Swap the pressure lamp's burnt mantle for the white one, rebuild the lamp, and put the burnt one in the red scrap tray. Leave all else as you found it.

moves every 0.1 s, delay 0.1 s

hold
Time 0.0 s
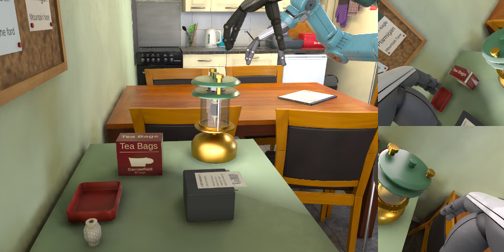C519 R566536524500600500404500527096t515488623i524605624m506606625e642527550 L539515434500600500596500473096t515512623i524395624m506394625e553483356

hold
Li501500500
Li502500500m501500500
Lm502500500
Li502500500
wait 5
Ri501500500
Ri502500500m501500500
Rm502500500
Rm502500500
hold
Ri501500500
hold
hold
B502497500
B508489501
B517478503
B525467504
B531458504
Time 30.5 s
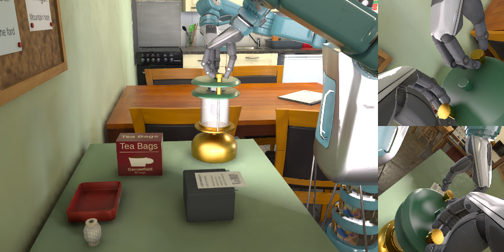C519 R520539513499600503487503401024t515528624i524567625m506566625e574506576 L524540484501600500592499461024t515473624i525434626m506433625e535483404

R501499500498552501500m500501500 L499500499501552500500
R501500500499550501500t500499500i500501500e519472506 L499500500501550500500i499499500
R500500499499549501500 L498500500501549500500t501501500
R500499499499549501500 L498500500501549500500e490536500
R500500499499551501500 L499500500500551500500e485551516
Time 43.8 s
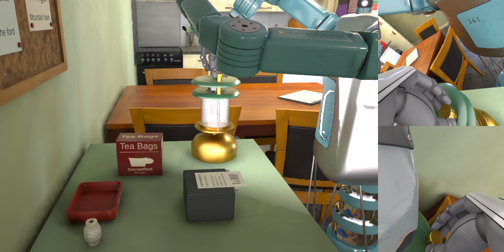C519 R521539512500600500414500551020t515528624i524563626m506563625e579475561 L524539484500600500428500430021t515472625i524437625m506436625e526514407

R501500500500474500500 L500500499500474500500
R501500500500459500500t501516495i499491497m500493497e516516534 L500500500500459500500i499504499m499506498
R500500500500448499500t501515496 L500500500500448500500t502487496i499505498m499508497
R500500501499447500500 L501500500500447500500t502486496i499506498m499509497e508481468
R500500501499450500500 L501500500501450500500
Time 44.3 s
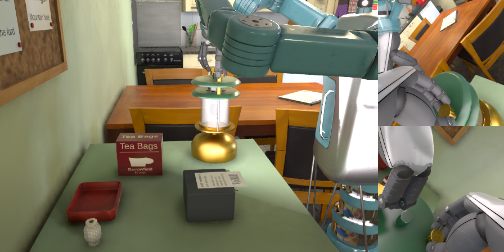C519 R521539513501600501401501488017t516531624i525563625m506563625e584482575 L524539483500600499486499401017t515469624i524437625m506437625e528513395

R500500500500452500500 L501499500501452500500m500508497
R500500500500453500500 L501500500501453500500t501486496
R500500501500453500500 L501500500500453499500
R500500501500450500500 L501500500500450499500
R499500501500446500500 L501500500500447500500
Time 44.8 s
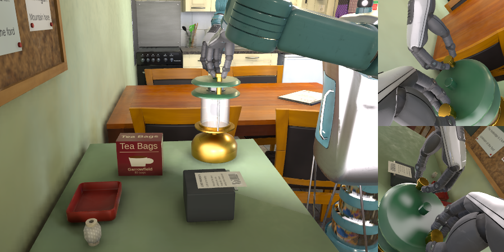C519 R521539513500600500444501417017t516531624i525563625m506563625e585497583 L524539483500600500566500425017t515469624i524437625m506437625e530501391

R499500501500443500500 L501500501500443500500e502474545
R499500500500440500500 L501500501500440500500e507470552
R499500500500439500500 L501500501499439500500e517461556
R499500500500439500500t499514496 L501500501499438500500e527455555
R500500500500452500500 L501500501499451500500e528462543
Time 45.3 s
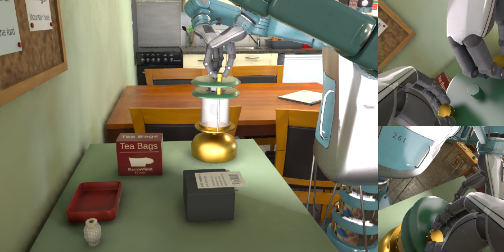C519 R520539513501600499545499411017t517531624i525563625m506563625e568506567 L524539484500600501598500520017t515469624i524437625m506437625e533486414

R500500500501475500500 L501499500499475500500
hold
Rt499512496i498492498m500494498 L501500500500499500500t500488497i499505499m500507498
Rt499509497i498493498m500495499 Lt500491497i499504499m500506498
hold
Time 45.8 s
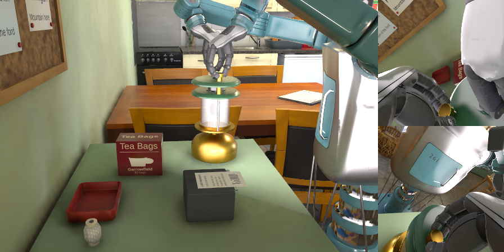C519 R520539513501600500572499431017t516531624i524563625m506563625e561505555 L524539484500600500586500552017t515469624i524436625m506437626e540477426

hold
R500499501500502501500t499507498i499495499m500496499 L500500500500502499500t500493498i499504499m500505498
R500499501500506501500t500503500i500498500m500499500 L500500500500506499500t500497500i500501500m500502500
R500500501500515501500t500499500i500501500m500501500 L501500500500516499500t500501500i500499500m500499500
R500500501500527501500t500499500 L501500500500527500500i500498500m500498500
R500500501500543500500t501498499i500502499m500501499e524498540 L500500500500542500500t499502500i500498500m500498500e494501463
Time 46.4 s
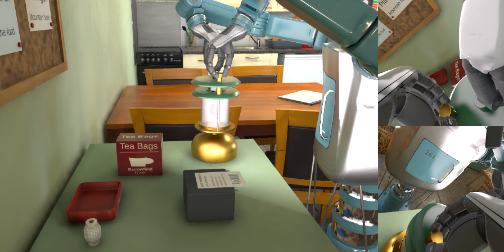C519 R520539513500600500564500424019t515530624i525564626m506564626e563506558 L524539484501600500591500542019t516470624i524435625m506436626e540477423

R500500501500555500500t501498500i500502500m500502500 L500500500501555500500t500503500i500498500m500497500
R501500500499561500500t500497500i500503500m500503500 L500500499501560500500i500498500
R501500500499561501500t500498500e539486538 L500500499500560500500i500499500m500498500e491525446
R501499500498557501500t500499500m500502499 L499500499500556500500
R501499499498552501500m500501499e527470513 L499500499501552499500m500499500
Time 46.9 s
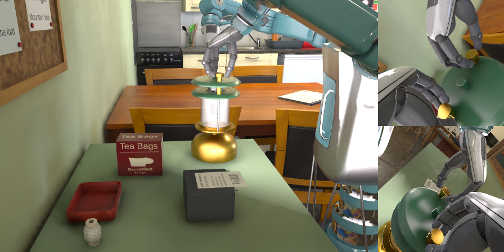C519 R520539513500600502476502403026t516527624i525568626m506568626e579502579 L524539484500600499587499451026t516473624i524432625m506433626e535484399

R501499499499549501500 L499500499501549499500t500501500
R501499499499548501500 L498500500501548499500
R501500499499548500500t499500500m500499500 L498500501501547500500e489537500
R500500499499550500500e497469479 L498500501500549500500m500500499e485549513
R499500499499552500500 L498501499500552500500e486546525
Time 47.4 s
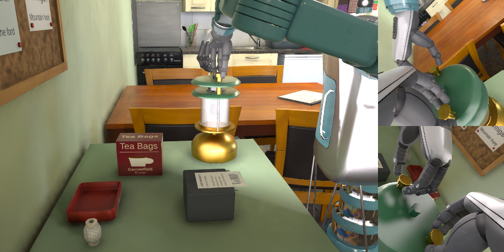C519 R521539513500600501409500459027t516526624i524568626m506568625e587487581 L524539484500600500516500401027t516474624i524432625m506432626e532500388

R499499499499555501500 L499501499500555499500
R500500499500559501500e479474452 L500501500500559500500
R500499500500546501500 L500500501500546500500
R500500499501523500500 L500500501500522500500
R501500500
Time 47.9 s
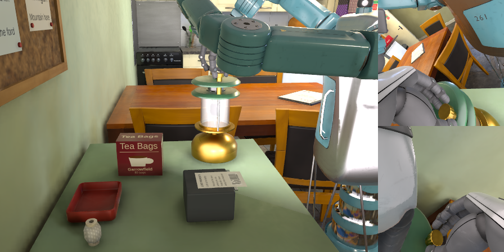C519 R521539512499600500410499544027t515526624i524568626m506568625e580473562 L523539483501600500433501425027t516474624i524432625m506432625e526514406

hold
Rt500499500i499498499
R500501499499499500500t500504500i499493499m500496500 Lt500496500i500505500m500504500
R500501499499498499500i500494500 L500500499499499501500
Ri500496500m500496500 Li500505500m500504500
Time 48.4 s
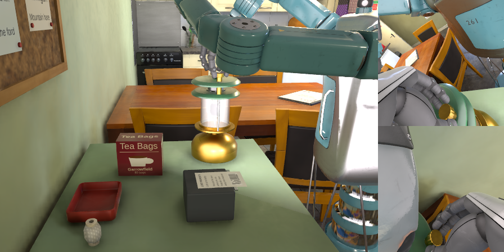C519 R521539512499600500416499554025t515526624i524566625m506567625e579473560 L523539483501600500426501432026t516474624i524433625m506432625e526514407

R501500500500499499500t500499500i500502500m500496500 L500500500500499501500t499497500i500501500m500505500
R501500500500498500500t500503499i499498499m500499499 L500501500500498500500t499500500i500501500m500501500
Rt501509498i499494499m500497499 L500501499500498500500t500494499i499504499m500502499
R500500500500491500500t501511497i499493498m500496498 L500501499500491500500t501489497i499507498m500504498
R500500500500478500500t501509498 L499500500500479500500t502486496i499508498m500506497
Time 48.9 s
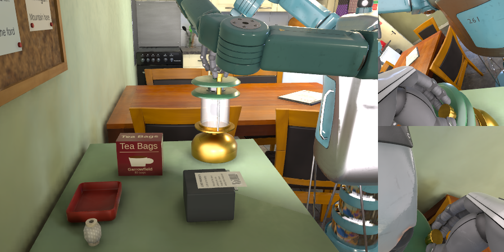C519 R521539512500600500414500551020t515530624i524564625m506564625e580474561 L523539483500600499428499430020t515471624i524436626m506435625e526513407

R500500500500463500500t501509498i499493498m500495498e514514532 L500500500500464500500m499507498
R500500500499451500500 L500500500500451501500t502486496i498509497m499508497
R501500500499447500500e517526537 L500499499500446501500
R501500500500449500500t501511497i499493498 L500499500501449500500
R500500500500451500500t501513497i499491498m500494498 L500499499501452500500
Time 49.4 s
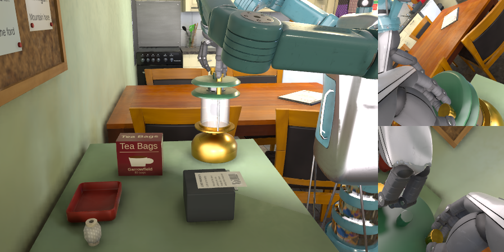C519 R521539513501600500401500486018t515531624i524564625m506563625e586482577 L524539483499600498488498401017t515469624i524438625m506437625e529510393

R500499500500452500500t501513496i498490497 L500499499501452501500e505476498
R499499501499453500500m500494498 L500499500501452501500
R499499500500452500500 L500499500501452500500
R499499500500448500500 L500499500500448500500e502472532
R499499500500444501500 L500499500500445500500
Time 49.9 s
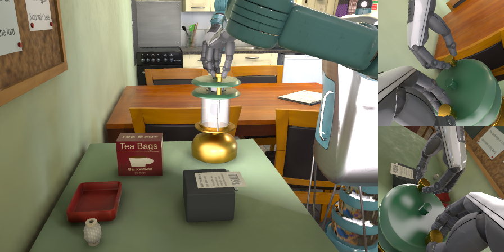C519 R521539513501600500447500415018t515531624i524564626m506563625e584498582 L524539483500600499568500427017t515469624i524438625m506437625e531499393

R499499501500441501500 L500499500500442501500
R499499500500439500500e462509456 L500499500500440501500e511471555
R499499500500438500500 L500498500500439501500e522461555
R500498500501444501500 L500498500500444501500e527463549
R500498500501466500500 L500498500500465501500
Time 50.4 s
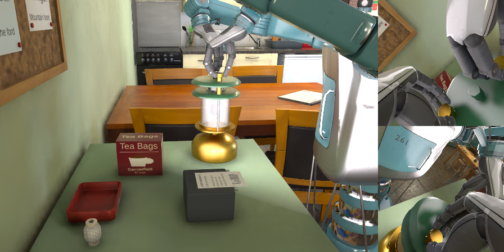C519 R520539513500600499549498413018t516531624i524564626m506563625e566505564 L524539484500600499597500523017t515469624i524438625m506437625e535483418

L501498499500487501500
R500500500502498500500
Rt501508498i499493498m500496498
R500498500
R500493500t501509497 L500498500
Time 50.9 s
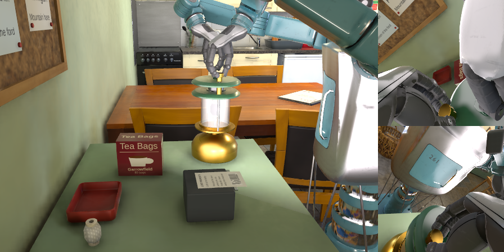C519 R520538513501600499573499431018t515531624i524564625m506563625e561505555 L524539484499600499585501552017t515469624i524438625m506437625e540478426

R500489500t501509498m500496499
hold
hold
hold
R501499499500502501500 L500499499501502500500t501490497i499506498m500504498
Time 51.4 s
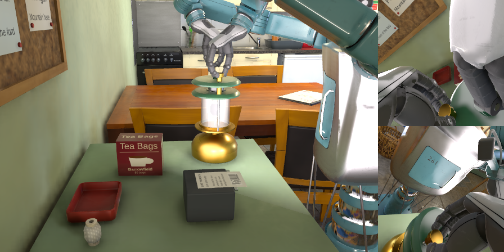C519 R520535513501600500572499431018t515530624i524563625m506563625e561503554 L524539484500600499585501552017t515469624i524438625m506437625e540478426

R501499499501505501500 L500499499501506499500t500497500i500502500m500501500
R500499500501514501500 L501499500500515499500t500501500i500499500m500499500
R500500500501525501500 L501499500500525500500t500501500i500498500m500498500
R501500501500541501500t502511497e523498541 L500499499500541500500t500502500i500498500m500498500e494501464
R501500501499554501500t502512496i499493498m500495498 L500500499500554500500t499502500i500498500m500497500
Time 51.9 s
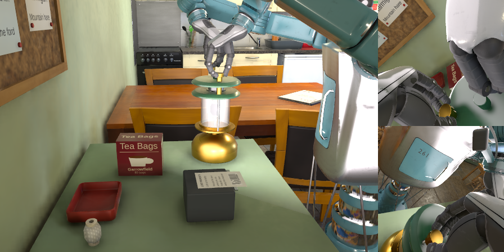C519 R520535513499600502557502418018t515530624i524563625m506563625e564503560 L524539484500600500594500533020t516471625i524436626m506436625e538479421

R501500500499561501500t502514496i499492498e538490547 L501500499501560500500t499502500i500498500
R501500499499558501500m499494498 L500500499501557500500i500498500m500499500
R501499499498536500500i498491497 L499500499501537500500m500499500e497515467
R501498500498514500500 L500500500t500501500
hold
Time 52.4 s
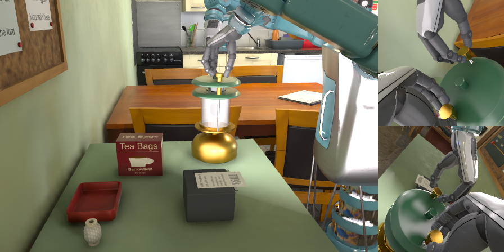C519 R521535512500600502470502405018t515531624i524563626m506563625e580499579 L524538483500600500584500446025t515473624i524433626m506433625e535486397

R499500501499500501500t502509498i499494499m500497499 L500500500500500500500
hold
Ri499494498 Lm501500500
Ri499493498
hold
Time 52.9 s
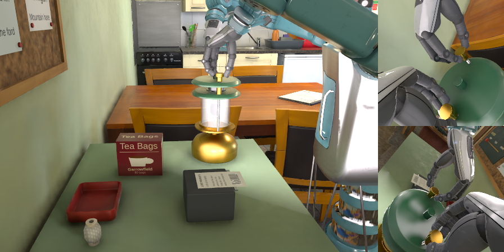C519 R521535513499600500468500405018t515530624i524563626m506563625e581499580 L524538483500600500583500444026t515474624i524433626m506432625e535486396

hold
L501500501
hold
hold
hold
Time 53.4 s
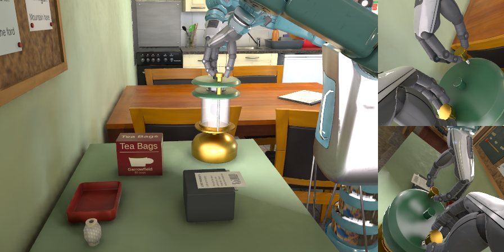C519 R521535513499600500468500405018t515530624i524563626m506563625e581499580 L524538483500600500583500444026t515474624i524433626m507432625e535486396

R500500500500499499500 L500501499500499499500t500497500i500504500m500502500
Rt500510497 L499502499t500495500i500506500m500504500
R500500500500499499500 L499502500500499500500t500495500i500506500m500504500
R500500500500498500500 L500501500500498500500t500495500i499501500m500505500
R500500500500498500500 Lt500499499i499502499m499500500
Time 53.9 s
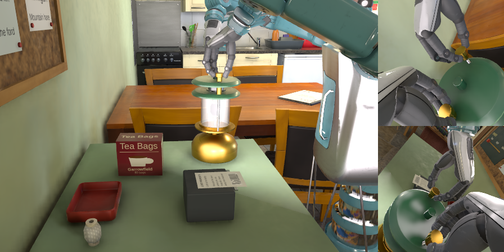C519 R521535513500600501469501405018t514530624i524563626m506563625e580499580 L524539483500600500584500445019t515471625i525437626m507436625e535486396

R500500500500497500500 L500500500499497500500t501493498i499505498m499502499
R500500500500488500500 L500500500499488500500t501488496i499509497m499505497
R500500500500476500500 L500500500500476500500t501487496m500506497
R499500500500460499500e476507475 L500499500500460500500
R499500500500447499500t502511497i499493498 L500499500500446500500
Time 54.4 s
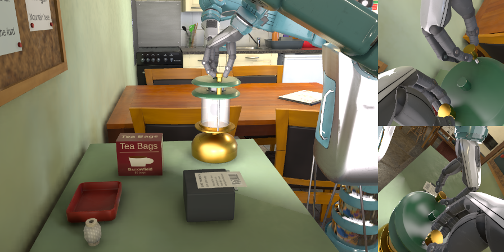C519 R521535513500600501495501400018t514530624i524563626m506563625e577501577 L524539483501600500595499468017t514469624i524438625m506436624e535484401

R499499499500440500500t503513496i499492497m500496498 L500498501499440500500t502487496e511486557
R500500499500443500500t503514496i499491497m500495498 L500498500499443501500t503486496i498509498m500506498
R500500498500463499500 L500498500499463501500
R500500499
L500500500500498500500i498509497
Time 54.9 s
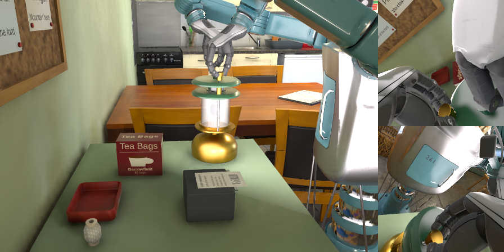C519 R520535512501600499571499430017t515530624i524563625m506563625e562504555 L524538484501600500586500551017t515469624i524438626m506437625e539478425

R501499500501500501500
hold
R500500500501500500500
hold
hold
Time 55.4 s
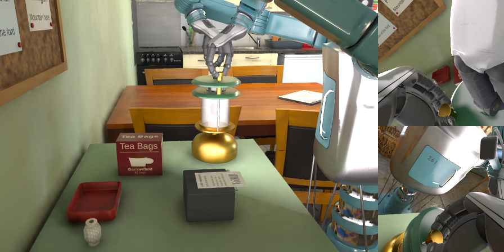C519 R520535513500600501572500430017t515530624i524563625m506563625e562503554 L524538484500600500586500551017t515469624i524438626m506437625e539479425

R499488501500501500500 L501488498e508487497
R496479502500503500500 L502478495500501500500e513478492
R488481507500509500500 L505482484500503500500e509481480
R478490512500516500500 L508497473500505500500e501491471
R470498517500522500500 L508517475500507500500
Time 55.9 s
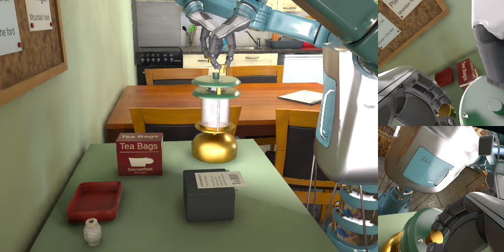C519 R517529515501600500565500424017t515530624i524563625m506563625e561500551 L525532479500600500587500549017t515469624i524438626m506437625e543472422

R467501518500525501500 L508532484500507500500
R468511518500526501500 L509544490500508500500
R470523515501527501500 L509553491500509500500
R476534509501523500500 L509556491500509499500e487522502
R485541503500518501500 L509552492500508499500e487525504
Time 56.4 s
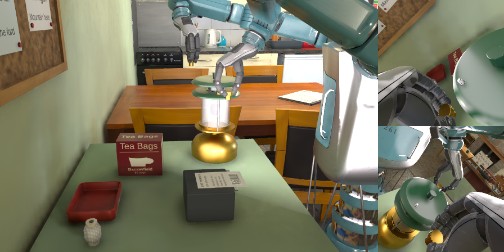C519 R501535523501600500525500403017t515530624i524563625m506563625e559501543 L530553471500600500594500535017t515469624i524438626m506437625e537478414

R492546498500514501500e509523538 L509549493500508500500e486530504
R495550496500513501500e509524532 L510553492500509500500e486534506
R495555494500514500500e508527524 L510558491500510500500e485541506
R495557494499514500500e507528519 L510560491501510500500e486554500
R495557495499514501500 L510558492501509500500e488555499
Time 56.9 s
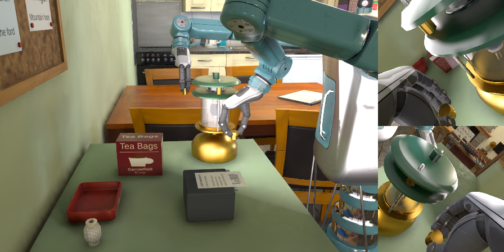C519 R497561521501600501499501400017t515530624i524563625m506563625e562514558 L535582467500600500598500519017t515469624i524438626m506437625e530495417

R495556494500514501500 L507551493500506500500e494549501
R496556494500514501500 L504542496500504501500e496544496
R495557495499514500500 L501528499e499534495
R495555496499513500500 L500516500e500521496
R497546496500509501500t504514496i498490497 L500506500e500509497
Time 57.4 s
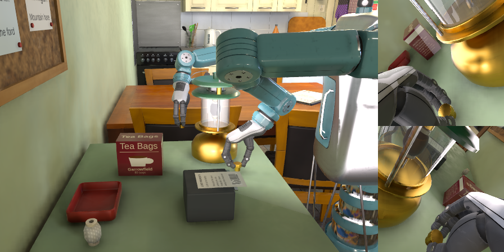C519 R494591519501600500473500404017t515530624i524563625m506563625e564528561 L537604465500600500599500511017t515469624i524438626m506437625e527520416

R499536498
R500523499
R500513500500500500500
R500505501
R500501500
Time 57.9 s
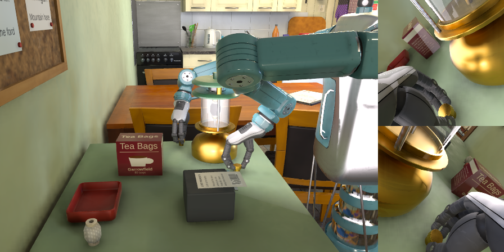C519 R493605518500600500468500405017t516530624i524563625m506562625e564537557 L537605465500600500599500511017t515469624i524438626m506437625e527522415

hold
hold
Rt502510497i498493498m500497499 Lt501490497i499507498m500504499
R500500500500501500500t500503500i499498500m500499500 Lt500497500i500502500m500501500
R500500500500500500500t500499500i500501500m500501500 Lt500501500i500499500m500499500
Rt500499500i500501500m500502500 Lt500501500i500498500m500499500
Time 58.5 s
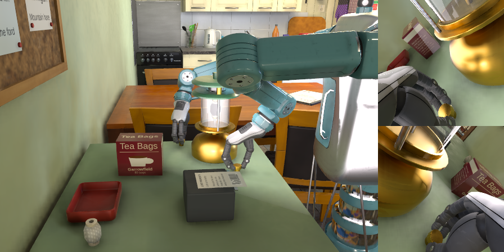C519 R493605518500600500467500405019t515529624i524563626m506563625e564537558 L537605465500600500599500511018t515470624i525437626m506436625e527522415

Rt500498500i500502500m500502500 Lt500502500m500498500
R500500500500501500500t500498500i500502500m500503500 Lt500502500i500498500m500497500
Rt500494500i500508500m500506500 Lt500506500i499492500m500493500
R500498500500500500500t500490500i500510500m500510500 L500498500t500512500i499487500m500488500
R500487500t500492500 L500487500
